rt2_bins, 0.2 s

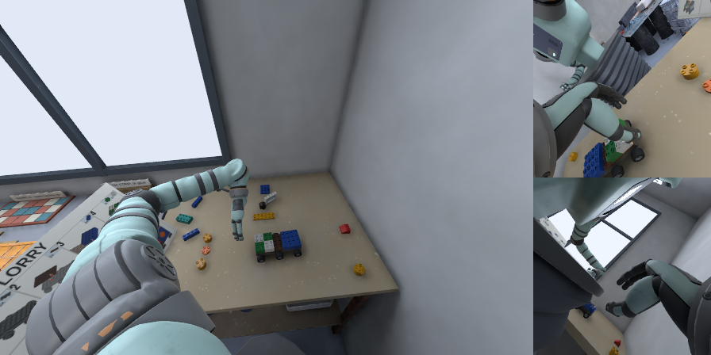R 198 -101 156, 29 82 -50, 17 47 87, 35, tips 13 16 104, 18 63 106, 4 64 105. L 304 382 103, -11 -12 -99, 69 70 -17, 50, tips 13 -8 105, 20 -71 105, 5 -71 105. Base. Head 40 35. Camera 103 58 623, 58 53 -63, 64 -77 -5

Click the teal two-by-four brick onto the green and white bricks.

0 128 128 128 128 128 128 145 128 128 128 128 128 128 128 128 128 118 165 125 137 118 123 124 128 127 128 128 131 128 128 132 128 128 128 128 128 128
